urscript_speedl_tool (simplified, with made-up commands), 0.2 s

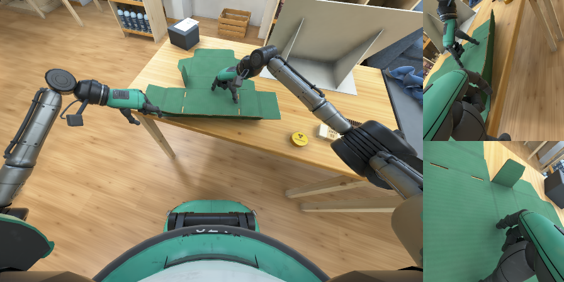R 54 445 440, 0 100 0, -80 0 59, 72, tips 15 -12 123, 15 105 124, 6 44 75, -10 41 65, -21 39 60. L -224 416 294, 14 99 4, -95 14 -26, 46, tips 15 -5 121, 15 -88 122, 6 -44 75, -10 -40 66, -21 -39 59. Base. Head 0 50. Camera 457, 0 90 45, 100 0 0

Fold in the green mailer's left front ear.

right: speedl(in_tool([0.000, 0.000, 0.000, 0.00, 0.00, 0.00]), a=5)
right: rq_move(104)
right: set_thumb([0.000, 0.005, 0.000])
right: set_index([0.000, 0.000, 0.000])
right: set_middle([0.000, 0.000, 0.000])
right: set_ring([0.000, 0.000, 0.000])
right: set_little([0.000, 0.000, 0.000])
left: speedl(in_tool([-0.154, -0.064, 0.003, 0.02, 0.01, -0.03]), a=5)
left: rq_move(133)
left: set_thumb([0.000, 0.000, 0.000])
left: set_index([0.000, 0.000, 0.000])
left: set_middle([0.000, 0.000, 0.000])
left: set_ring([0.000, 0.000, 0.000])
left: set_little([0.000, 0.000, 0.000])
set_base([0.000, 0.000, 0.00])
set_head([0.00, 0.00])
